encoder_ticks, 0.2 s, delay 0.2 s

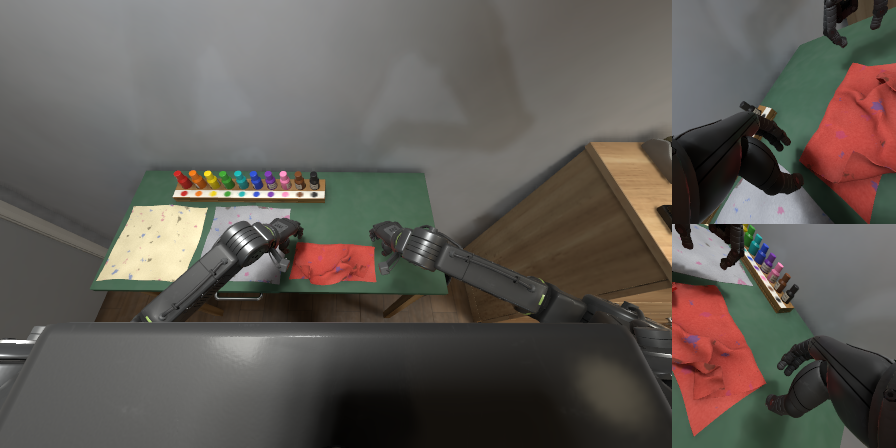R joints 14 47 -57 123 11 -60 45, 378 -120 876, 0 1 -100, 92 40 0, 34, tips 13 17 104, 20 64 105, 5 64 105, -8 34 55, -18 33 50. L joints -2 35 -34 122 17 -62 19, 385 120 878, 0 -1 -100, -88 47 0, 39, tips 13 -14 104, 20 -65 105, 5 -65 105, -8 -34 55, -18 -33 50. Torso joints 842. Base. Head 0 62. Camera 116 0 1493, 47 0 -88, 0 -100 0
2211,2585,1394,3449,2175,1366,2564,34,13,17,104,20,64,105,5,64,105,-8,34,55,-18,33,50,2029,2449,1658,3435,2238,1342,2263,39,13,-14,104,20,-65,105,5,-65,105,-8,-34,55,-18,-33,50,842,0,0,2048,2049,2753

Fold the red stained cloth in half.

2168,2464,1413,3409,2029,1229,2700,32,13,16,104,20,62,105,5,62,105,-8,34,55,-18,33,50,2002,2326,1660,3400,2049,1278,2386,33,13,-16,104,20,-62,105,5,-62,105,-8,-34,56,-17,-33,50,842,0,0,2048,2048,2753
